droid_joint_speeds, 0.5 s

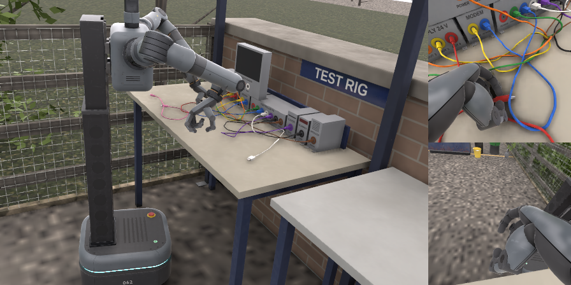R joints 84 110 -104 120 -86 102 45, 279 -436 990, 4 -47 -88, -97 19 -15, 18, tips 17 23 108, 26 71 109, 6 44 75, -13 40 67. L joints 77 88 -112 117 -125 20 -95, 437 219 839, -13 -40 -90, -97 -12 20, 1, tips 17 -32 108, 25 -56 108, 6 -43 75, -13 -40 67. Torso joints 677. Base. Camera -25 -1766 1568, 24 88 -41, 97 -23 7

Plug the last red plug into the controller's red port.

[0.00, 0.00, 0.00, 0.00, 0.00, 0.00, 0.00, 0.81, 0.000, 0.000, 0.000, 0.000, 0.000, 0.000, 0.000, 0.000, 0.000, 0.000, 0.000, 0.000, 0.07, 0.06, -0.06, 0.01, 0.12, -0.02, -0.13, 1.00, 0.002, -0.015, -0.007, -0.001, 0.012, -0.009, 0.000, 0.000, -0.011, 0.000, 0.000, -0.012, 0.000, 0.000, 0.000, 0.000]
